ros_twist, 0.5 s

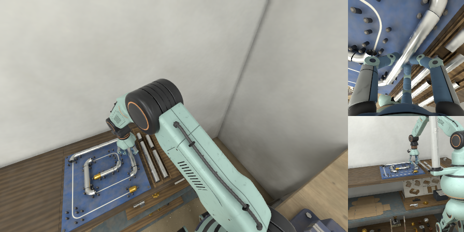R 514 208 838, 1 0 -100, 1 -100 0, 21, tips 0 -24 146, 11 11 143, -11 11 143. Base. Camera 45 173 1528, 63 -32 -71, -45 -89 0

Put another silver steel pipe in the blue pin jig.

twist: {linear: {x: 0.000, y: 0.000, z: -0.013}, angular: {x: 0.00, y: 0.00, z: 0.00}}
gripper: {position: 0.020}
thumb: {thumb_x: 0.000, thumb_y: -0.023, thumb_z: 0.008}
index: {index_x: 0.023, index_y: 0.015, index_z: 0.011}
middle: {middle_x: -0.024, middle_y: 0.017, middle_z: 0.012}
cmd_vel: {linear: {x: 0.000, y: 0.000}, angular: {z: 0.000}}
